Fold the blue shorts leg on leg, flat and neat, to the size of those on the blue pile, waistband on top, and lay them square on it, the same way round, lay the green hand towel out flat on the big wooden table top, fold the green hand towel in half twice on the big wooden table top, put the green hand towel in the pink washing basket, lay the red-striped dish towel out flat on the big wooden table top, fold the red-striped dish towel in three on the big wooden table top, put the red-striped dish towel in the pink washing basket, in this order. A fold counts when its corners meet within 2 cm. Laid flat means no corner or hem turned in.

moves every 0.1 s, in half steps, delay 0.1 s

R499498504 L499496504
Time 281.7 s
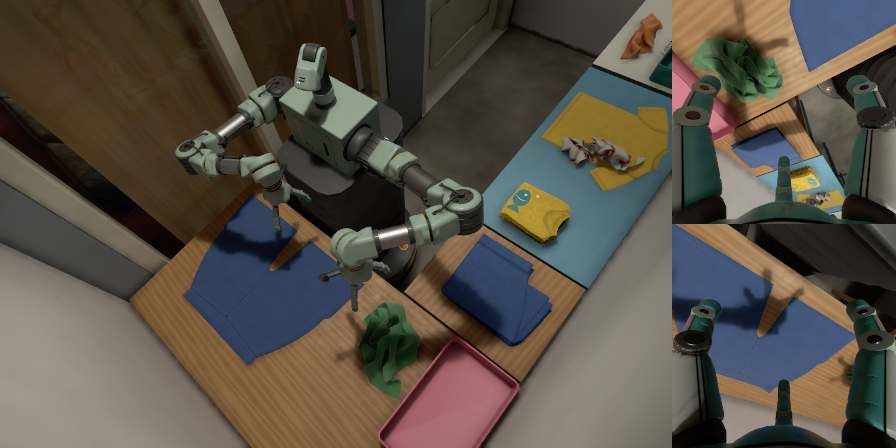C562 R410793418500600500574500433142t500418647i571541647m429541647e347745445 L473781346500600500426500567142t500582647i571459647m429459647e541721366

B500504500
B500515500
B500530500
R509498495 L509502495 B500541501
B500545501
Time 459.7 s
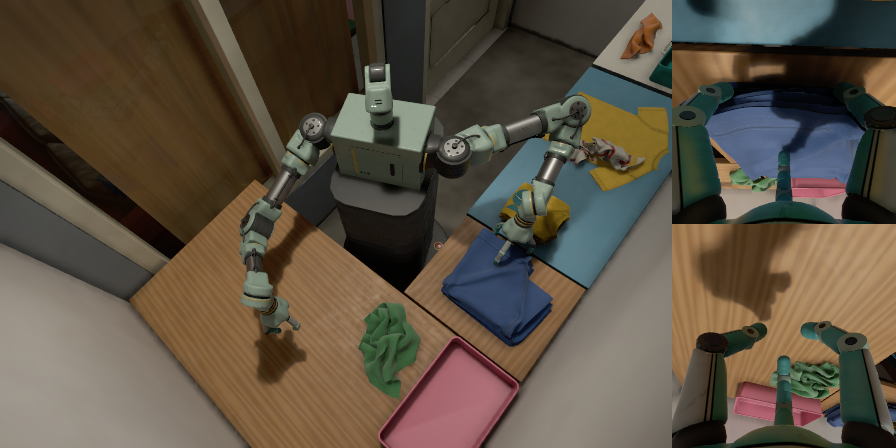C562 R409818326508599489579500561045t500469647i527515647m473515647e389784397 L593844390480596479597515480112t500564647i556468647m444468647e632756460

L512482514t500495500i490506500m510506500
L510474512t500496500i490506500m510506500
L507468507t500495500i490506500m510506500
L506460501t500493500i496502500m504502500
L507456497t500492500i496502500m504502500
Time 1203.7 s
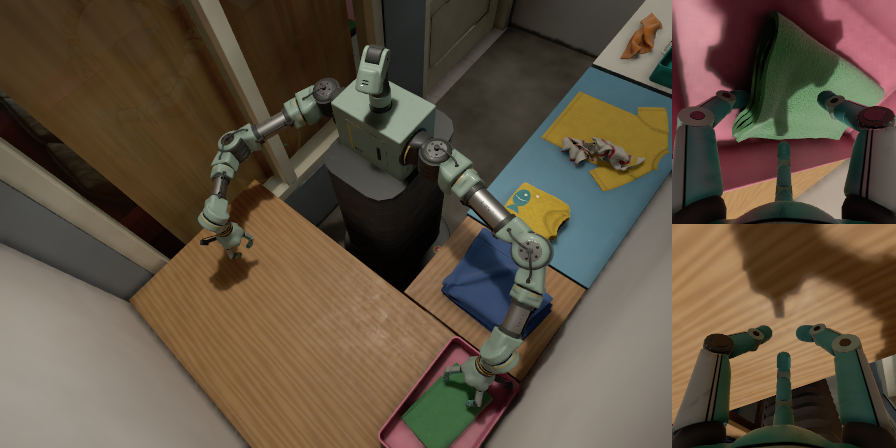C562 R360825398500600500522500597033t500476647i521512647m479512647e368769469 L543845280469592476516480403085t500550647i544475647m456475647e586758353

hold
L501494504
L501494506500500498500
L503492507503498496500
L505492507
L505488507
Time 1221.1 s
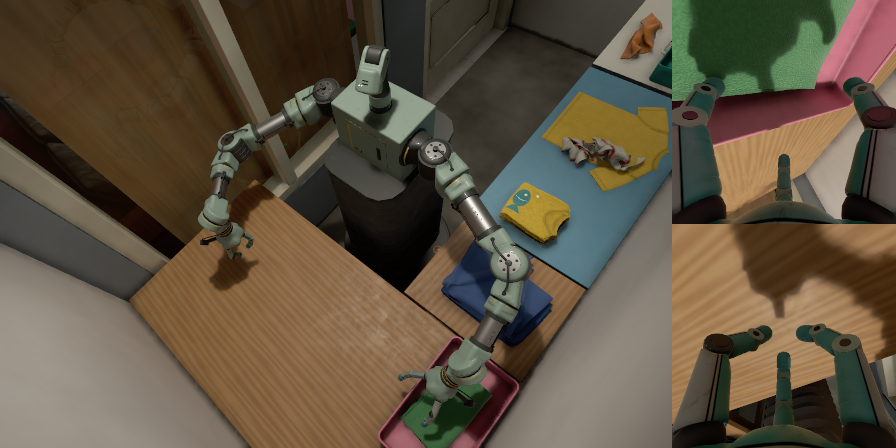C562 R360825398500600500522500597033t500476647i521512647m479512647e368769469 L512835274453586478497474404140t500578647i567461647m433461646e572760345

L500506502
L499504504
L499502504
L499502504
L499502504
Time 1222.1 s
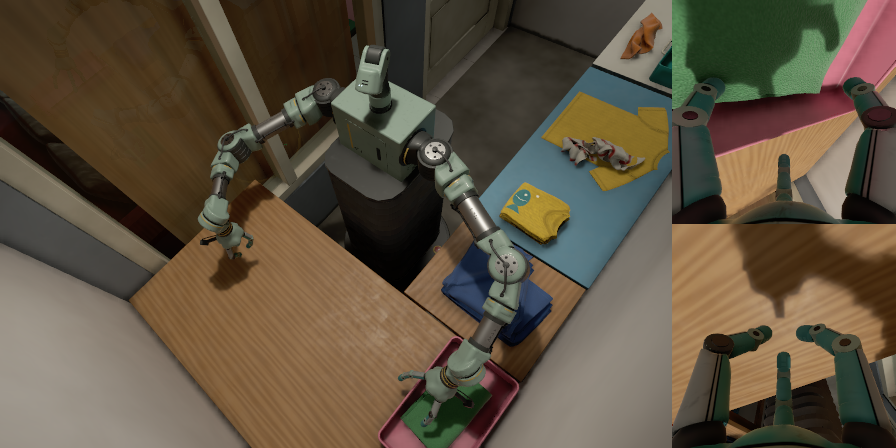C562 R360825398500600500522500597033t500476647i521512647m479512647e368769469 L512838274453586478497474403139t500578647i567461647m433461646e571761345

L499504504
Li501501499
L499496504
L500494502i502501499
L500494502
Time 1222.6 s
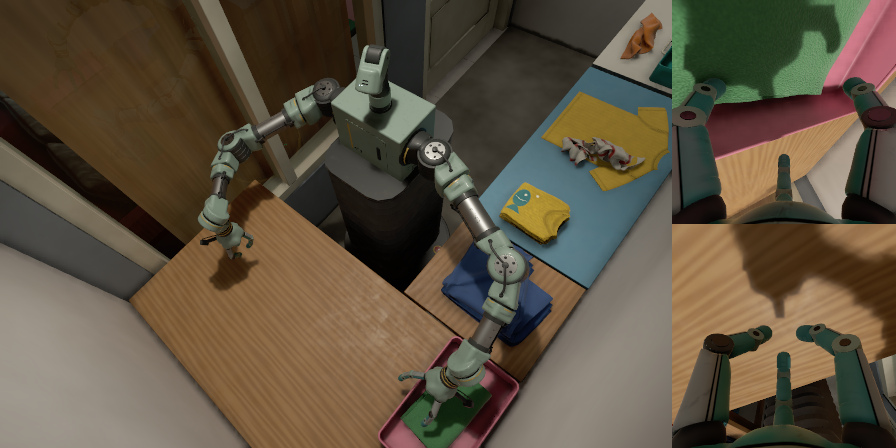C562 R360825398500600500522500597033t500476647i521512647m479512647e368769469 L512839274454586478497474403139t500578647i567461646m433461646e571761344

Li502500500
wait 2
L499494504
L499492504500500502500
L499492504
L497494506
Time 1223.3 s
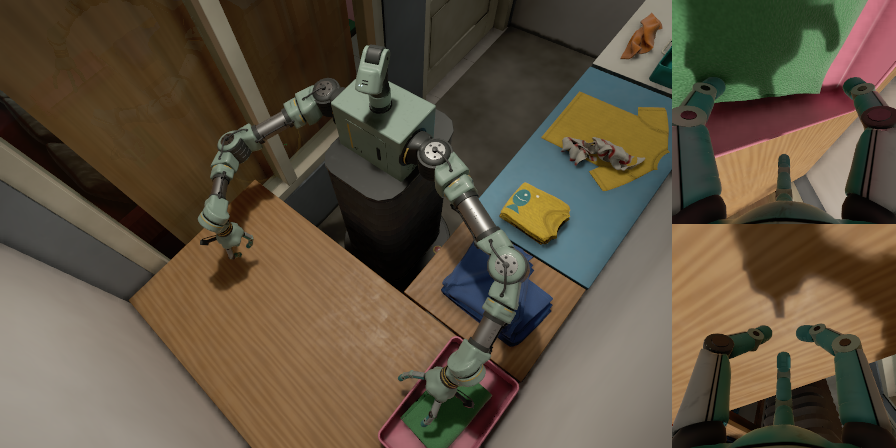C562 R360825398500600500522500597033t500476647i521512647m479512647e368769469 L512838274453586478497474403140t500578647i568461646m433461646e571761345

L495496507
L494496509i501499500
L494496509
L494496509
L492496509
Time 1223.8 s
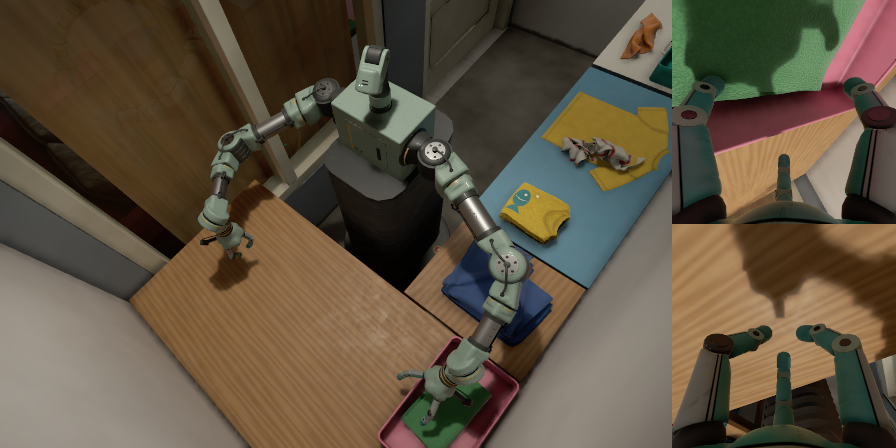C562 R360825398500600500522500597033t500476647i521512647m479512647e368769469 L511838275453586478497474403140t500578647i569462646m433461646e572761345

L492496511i499499500
L492496511
L494496509i498499500
Li498498500
L497496506
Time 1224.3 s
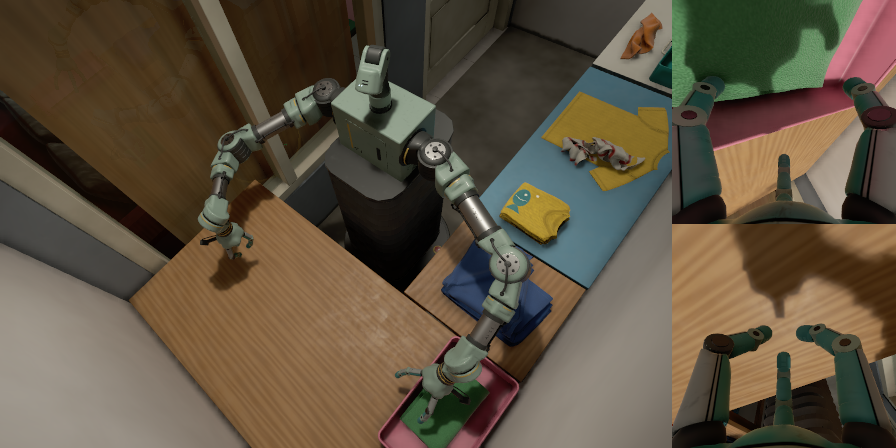C562 R360825398500600500522500597033t500476647i521512647m479512647e368769469 L510838276453586478497474403140t500578647i568461646m433461646e572761345

hold
hold
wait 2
L499496504500498500500
hold
L497494506
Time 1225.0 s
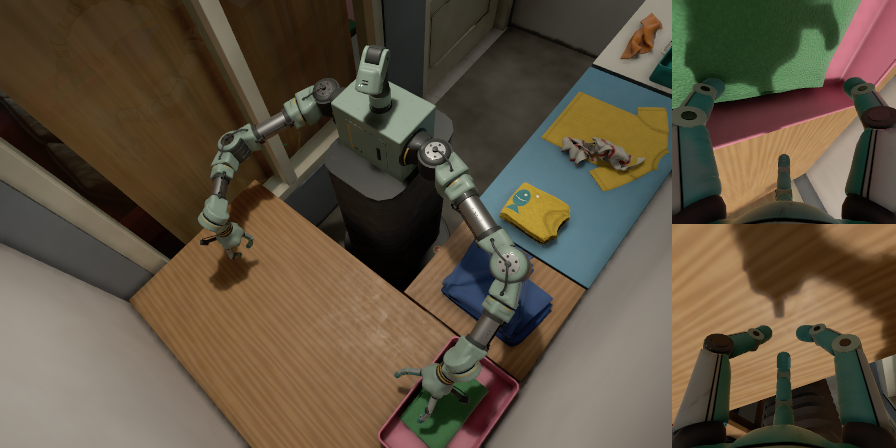C562 R360825398500600500522500597033t500476647i521512647m479512647e368769469 L510838276453586478498474403140t500578647i567460647m433461646e572761345

L495494507i500500501
L492496509
L492496509
L492496509i499500500
L492496509
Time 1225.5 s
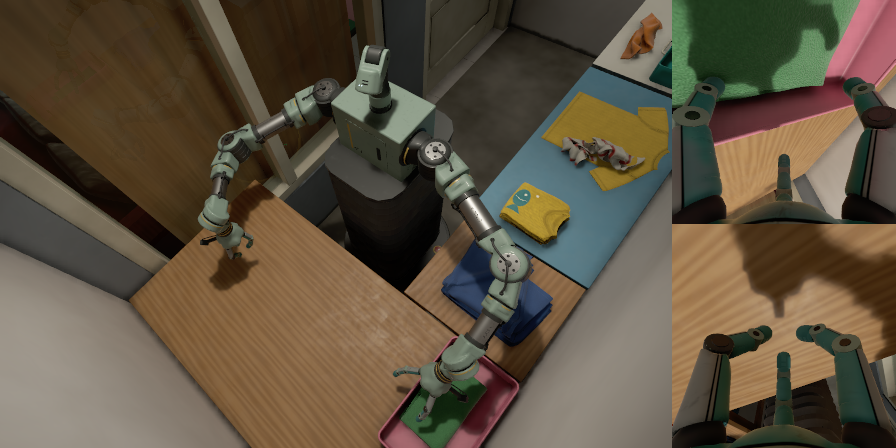C562 R360825398500600500522500597033t500476647i521512647m479512647e368769469 L508838277453586478498474403140t500578647i568461647m433461646e572760345

L494496509
L494496509i500500499
L494496509
L494496509
L494496509i500499500
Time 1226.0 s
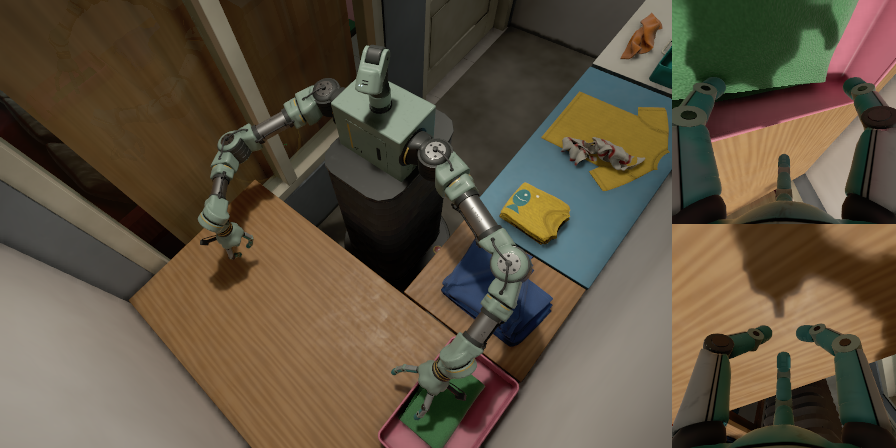C562 R360825398500600500522500597033t500476647i521512647m479512647e368769469 L507838278453586478498474403139t500578647i567462646m433461646e572760345

L494496509
hold
hold
Li499499500
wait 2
L497498504i499498500
L497498506
L495498507
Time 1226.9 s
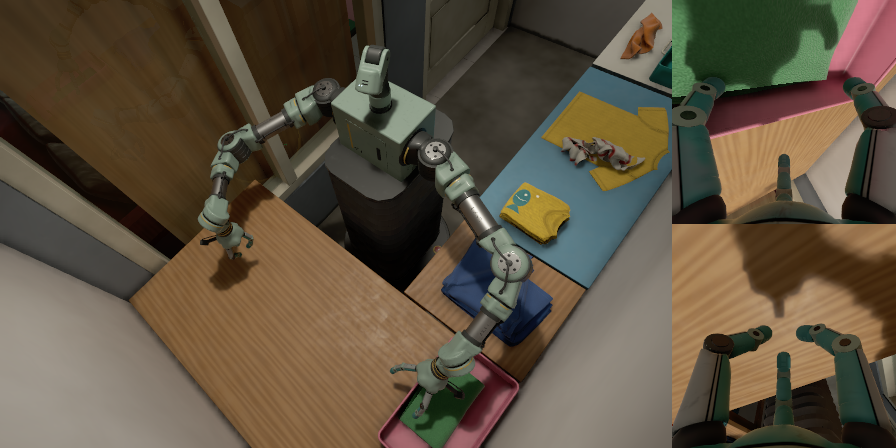C562 R360825398500600500522500597033t500476647i521512647m479512647e368769469 L506838279453586478498474403140t500578647i567461646m433461646e572760345

hold
L497496506
L497496506
L497496508
L495496507
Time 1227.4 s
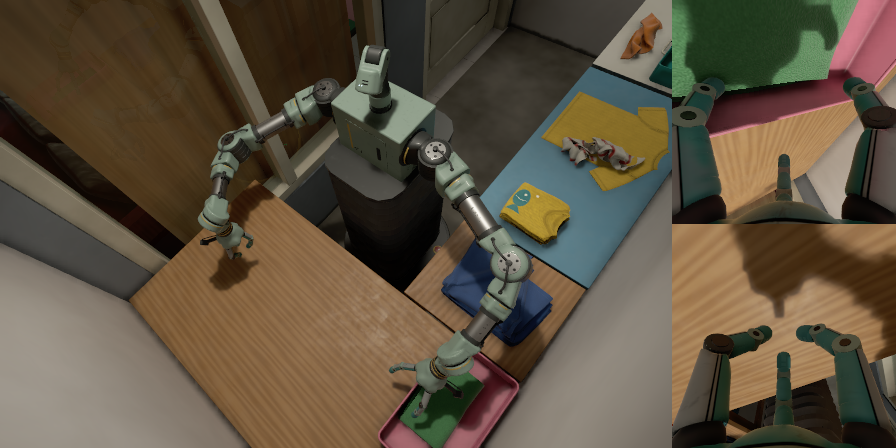C562 R360825398500600500522500597033t500476647i521512647m479512647e368769469 L506838280453586478498474403140t500578647i567461646m433461646e573760345

Li500499500
hold
L499496504
Li499500501
hold
Lt500495500i495502500m504502500
L500490502t500488500i490506500m511506500
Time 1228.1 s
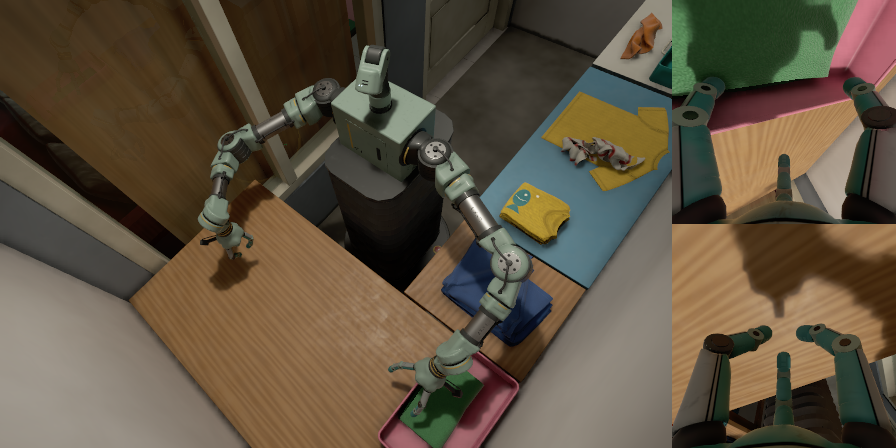C562 R360825398500600500522500597033t500476647i521512647m479512647e368769469 L505838280453586478498474403138t500577647i567461647m434462646e573760345

L500482502t500488500m511506500
L502470502500500500500t500491500i490506500m510506500
L504460503500498498500t500495500i490506500m510506500
L510448502503496496500t500496500i490506500m511506500
L514444502503492494500t500495500i490506500m510506500
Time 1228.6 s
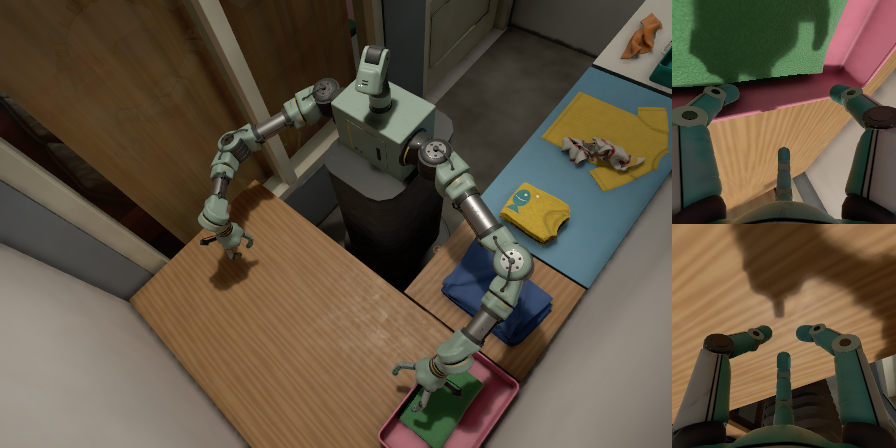C562 R360825398500600500522500597033t500476647i521512647m479512647e368769469 L506832280454586478498475403104t500563647i551471647m450471647e574758346

L518448503505488493500t500493500i490506500m510506500
L517458505506486491500t500492500i490506500m509506500
Re503502494 L517468507506484491500t500491500i491505500m504503500e498480500
L517476507505482493500t500491500i496502500m504502500e498482500
L519478507507480493500t500492500i497501500
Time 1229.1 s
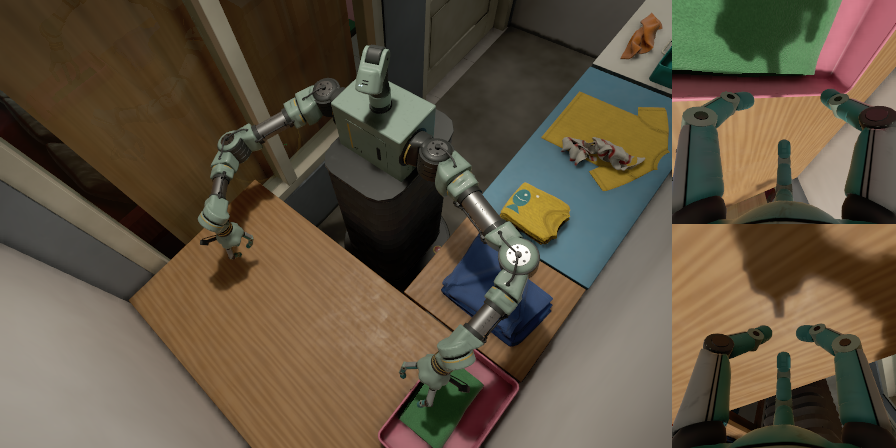C562 R360825398500600500522500597033t500476647i521512647m479512647e368769469 L510824280462589477508478403078t500551647i539478647m460478647e576753347

L519480509507480493500t500501500m501500500
L520480512507480493500t500494499i489506498m511506498
L520484512507480493500t500496500i499501500m501501500
L520484512507480493500
L520484514507482493500t500498500
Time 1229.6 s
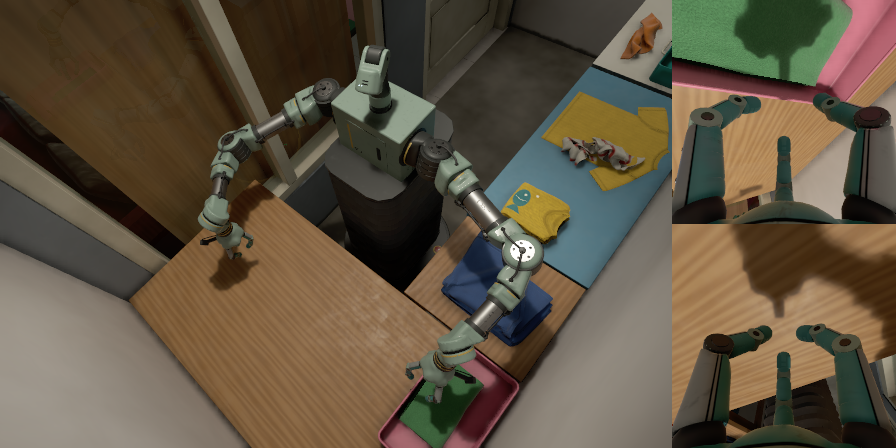C562 R360825398500600500522500597033t500476647i521512647m479512647e368769469 L514821282469592477520483404065t500544646i533481646m466481646e578752348

L520484515507482493500
L522486516507482493500m499499500
L522488516507480493500
L524488516507480493500
L523490518507480493500
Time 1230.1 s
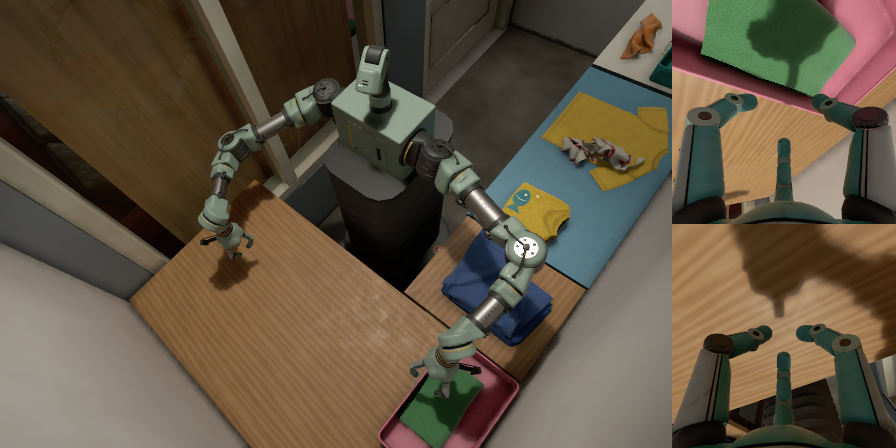C562 R360825398500600500522500597033t500476647i521512647m479512647e368769469 L519819284477595478535487407069t500543646i537479647m463479647e580750349

L525492520507480493500
L525492522507480493500
L525492522507480493500
L523492522507482495500
L521494520507484495500
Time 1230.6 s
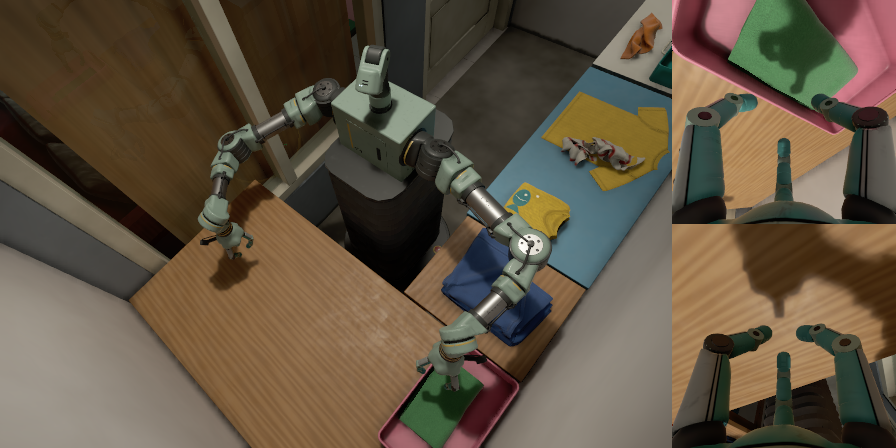C562 R360825398500600500522500597033t500476647i521512647m479512647e368769469 L525817288485597481548490413069t500543646i537479647m463479647e582750351

L517496517505488495500
L510496514505492497500
L507496509
hold
L501496504
